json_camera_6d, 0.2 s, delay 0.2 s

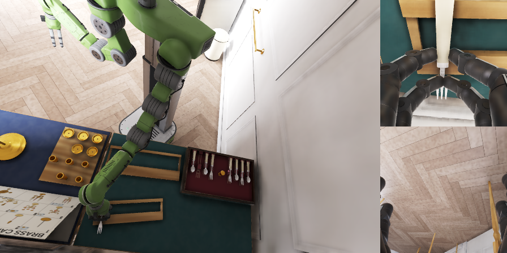R -825 -568 1096, -48 25 84, 27 95 -13, 126, tips 18 -74 147, 18 74 147, -18 74 147, -18 -74 147. L -438 441 884, -20 69 69, 97 5 22, 8, tips 18 11 147, 18 -13 147, -18 -6 146, -18 6 146. Base. Camera 1100, 22 -42 -88
{"right": {"position": [-0.825, -0.568, 1.096], "rotation": [0.831, -0.169, 0.530, 0.274, 0.953, -0.126], "gripper": 0.126, "thumb": [0.018, -0.074, 0.147], "index": [0.018, 0.074, 0.147], "middle": [-0.018, 0.074, 0.147], "ring": [-0.018, -0.074, 0.147]}, "left": {"position": [-0.438, 0.441, 0.884], "rotation": [-0.121, -0.718, 0.685, 0.973, 0.050, 0.224], "gripper": 0.008, "thumb": [0.018, 0.011, 0.147], "index": [0.018, -0.013, 0.147], "middle": [-0.018, -0.006, 0.146], "ring": [-0.018, 0.006, 0.146]}, "base": [0.000, 0.000, 0.000]}

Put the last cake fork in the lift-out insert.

{"right": {"position": [-0.824, -0.568, 1.096], "rotation": [0.831, -0.169, 0.530, 0.274, 0.953, -0.126], "gripper": 0.126, "thumb": [0.018, -0.074, 0.147], "index": [0.018, 0.074, 0.147], "middle": [-0.018, 0.074, 0.147], "ring": [-0.018, -0.074, 0.147]}, "left": {"position": [-0.348, 0.418, 0.893], "rotation": [-0.098, -0.716, 0.691, 0.974, 0.074, 0.215], "gripper": 0.000, "thumb": [0.018, 0.000, 0.142], "index": [0.018, 0.002, 0.141], "middle": [-0.018, 0.005, 0.140], "ring": [-0.018, -0.005, 0.141]}, "base": [0.000, 0.000, 0.000]}
